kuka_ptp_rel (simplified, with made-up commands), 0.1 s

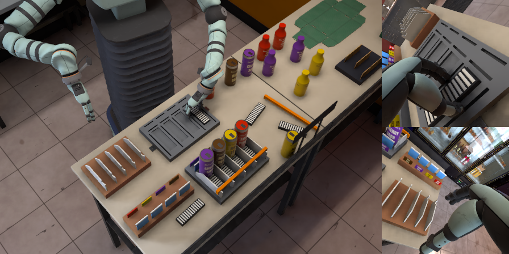R joints 31 71 -24 112 80 -85 65, 479 -342 274, 0 0 -100, 100 0 0, 81, tips 13 -10 103, 18 89 104, 3 90 105. L joints 39 20 -38 66 82 -72 -28, 496 77 40, 1 8 -100, -27 96 8, 46, tips 13 -9 105, 20 -68 106, 6 -68 106. Torso joints 402. Base. Camera 1472 -415 1511, -51 25 -82, 43 90 0

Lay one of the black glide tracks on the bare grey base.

R: PTP_REL {A1 0.79, A2 0.59, A3 0.13, A4 0.18, A5 1.21, A6 -0.70, A7 0.33}
L: PTP_REL {A1 0.11, A2 0.74, A3 0.05, A4 1.73, A5 0.41, A6 -1.11, A7 1.55}
L: GRIP(46.7)
L: SET_index({index_x -0.1, index_y -0.3, index_z -1.1})
